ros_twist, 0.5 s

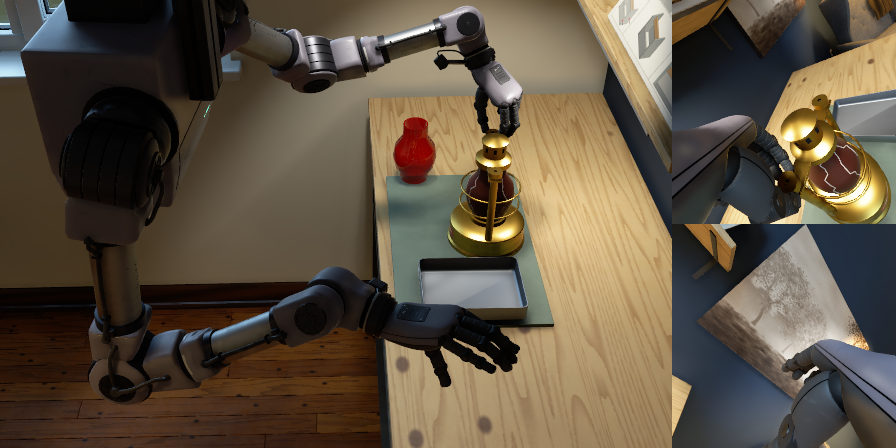R 505 -221 301, 65 -25 -72, 72 -12 69, 96, tips 15 -12 123, 26 105 124, 5 106 125, -16 106 122, -40 102 103. L 550 497 233, 0 -1 -100, -76 65 -1, 22, tips 15 -28 124, 22 -65 125, 5 -65 125, -11 -40 66, -27 -38 59. Base. Camera 430 -1086 1230, -10 78 -62, 99 11 -2

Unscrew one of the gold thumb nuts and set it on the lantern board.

right_twist: {linear: {x: 0.000, y: 0.000, z: 0.000}, angular: {x: 0.00, y: 0.00, z: 0.00}}
right_gripper: {position: 0.096}
right_thumb: {thumb_x: 0.000, thumb_y: 0.000, thumb_z: 0.000}
right_index: {index_x: 0.000, index_y: 0.000, index_z: 0.000}
right_middle: {middle_x: 0.000, middle_y: 0.000, middle_z: 0.000}
right_ring: {ring_x: 0.000, ring_y: 0.000, ring_z: 0.000}
right_little: {little_x: 0.000, little_y: 0.000, little_z: 0.000}
left_twist: {linear: {x: 0.003, y: -0.001, z: -0.002}, angular: {x: 0.01, y: 0.01, z: 1.42}}
left_gripper: {position: 0.006}
left_thumb: {thumb_x: 0.001, thumb_y: -0.009, thumb_z: -0.003}
left_index: {index_x: 0.000, index_y: 0.005, index_z: -0.001}
left_middle: {middle_x: 0.000, middle_y: 0.003, middle_z: -0.001}
left_ring: {ring_x: 0.000, ring_y: 0.000, ring_z: -0.009}
left_little: {little_x: 0.000, little_y: 0.000, little_z: -0.006}
cmd_vel: {linear: {x: 0.000, y: 0.000}, angular: {z: 0.000}}
